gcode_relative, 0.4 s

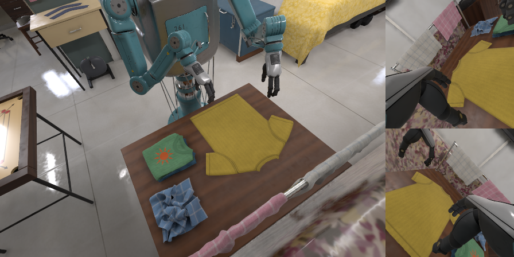R 369 -84 899, 0 -1 -100, 100 9 0, 80, tips 15 0 125, 21 95 125, 4 94 126. L 486 158 884, 0 0 -100, -90 44 0, 80, tips 15 1 125, 21 -96 126, 4 -93 125. Base. Camera 859 -356 1430, -55 21 -81, 51 85 -12

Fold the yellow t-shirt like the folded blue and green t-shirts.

T1 G91 G1 X-4.9 Y70.2 Z-1.8 A0.0 B0.3 C2.0 S68.4
T1 M100 (thumb) 0.1 4.4 0.0
T1 M100 (index) 0.0 -6.1 0.3
T1 M100 (middle) 0.1 -7.4 -0.2
T2 G91 G1 X41.5 Y8.0 Z3.0 A-0.2 B-0.2 C-10.7 S66.4
T2 M100 (thumb) 0.2 -6.8 -0.1
T2 M100 (index) 0.0 7.7 -0.2
T2 M100 (middle) 0.1 6.8 0.0
